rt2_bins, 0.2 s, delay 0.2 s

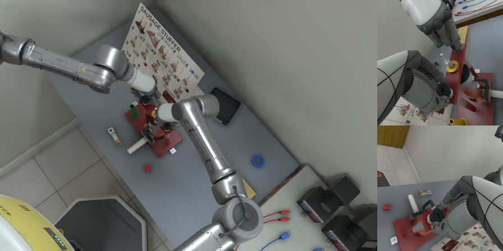R 583 13 261, 1 0 -100, -48 88 -1, 12, tips 16 32 134, 17 71 136, 7 48 68, -11 45 61. L 605 144 261, -1 1 -100, -48 88 2, 21, tips 16 -32 134, 26 -71 135, 7 -68 134, -11 -45 61. Base. Camera 321 -219 1340, 27 15 -95, 65 -76 7

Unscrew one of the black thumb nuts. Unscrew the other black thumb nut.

0 128 128 128 128 129 207 255 128 128 128 128 128 128 128 128 128 128 128 128 128 128 129 128 127 208 241 128 128 128 128 128 128 128 128 128 128 128 128 128 128 128
